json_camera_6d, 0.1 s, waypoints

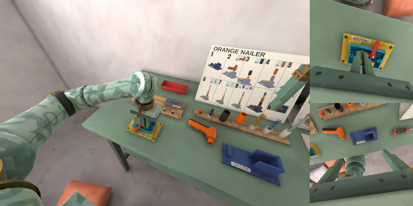R 321 18 228, 0 73 68, 92 27 -29, 110. L -37 95 495, -1 73 69, -91 -28 29, 7. Base. Head 24 43. Camera 449, 0 -73 -69
{"right": {"position": [0.321, 0.018, 0.228], "rotation": [0.400, -0.624, 0.671, 0.916, 0.271, -0.295], "gripper": 0.110}, "left": {"position": [-0.037, 0.095, 0.495], "rotation": [-0.406, 0.625, -0.667, -0.914, -0.282, 0.291], "gripper": 0.007}, "base": [0.000, 0.000, 0.000], "head": [0.412, 0.756]}

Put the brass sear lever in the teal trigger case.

{"right": {"position": [0.320, 0.019, 0.229], "rotation": [0.400, -0.629, 0.667, 0.917, 0.274, -0.291], "gripper": 0.110}, "left": {"position": [-0.037, 0.095, 0.495], "rotation": [-0.405, 0.626, -0.667, -0.914, -0.282, 0.291], "gripper": 0.013}, "base": [-0.001, 0.000, 0.000], "head": [0.404, 0.753]}
